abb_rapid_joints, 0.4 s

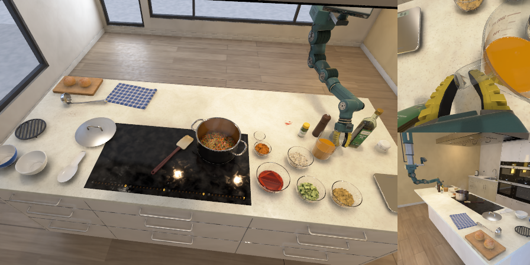R joints -17 28 45 23 -8 -61 13, 654 114 966, 58 6 -81, 11 -99 0, 25. Torso joints 345. Base. Camera 1558 -604 1985, -66 -8 -75, -13 99 1
MoveAbsJ [-17.4,28.2,44.7,22.9,-7.7,-60.9,12.9], vmax, fine, tool0;
g_MoveTo 25.1;
Set_torso [345.1];
Set_base [0.0,0.0,0.0];

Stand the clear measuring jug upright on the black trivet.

MoveAbsJ [-17.4,28.4,44.5,22.9,-7.7,-60.8,13.0], vmax, fine, tool0;
g_MoveTo 0.3;
